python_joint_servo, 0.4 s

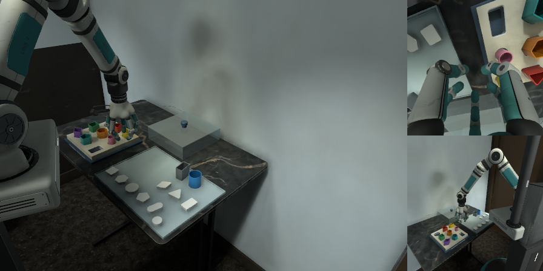R joints -49 34 112 0 34 7, 382 368 855, 0 0 -100, 75 67 0, 50, tips 0 -34 146, 31 -10 147, 19 27 147, -19 26 146, -31 -10 146. Torso joints 681. Base. Camera 255 -662 1455, 37 77 -51, 91 -41 4
arm.servo_j([-0.849, 0.587, 1.961, 0.002, 0.591, 0.120])
arm.gripper.move(0.050)
arm.move_thumb(0.000, -0.034, 0.146)
arm.move_index(0.031, -0.010, 0.147)
arm.move_middle(0.019, 0.027, 0.147)
arm.move_ring(-0.019, 0.026, 0.146)
arm.move_little(-0.031, -0.010, 0.146)
torso.move(0.681)
base.move(0.000, 0.000, 0.000)

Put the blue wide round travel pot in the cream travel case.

arm.servo_j([-0.643, 0.553, 2.013, -0.004, 0.578, -0.129])
arm.gripper.move(0.055)
arm.move_thumb(0.000, -0.036, 0.146)
arm.move_index(0.034, -0.011, 0.146)
arm.move_middle(0.021, 0.029, 0.147)
arm.move_ring(-0.020, 0.028, 0.146)
arm.move_little(-0.034, -0.011, 0.146)
base.move(0.000, 0.000, -0.001)
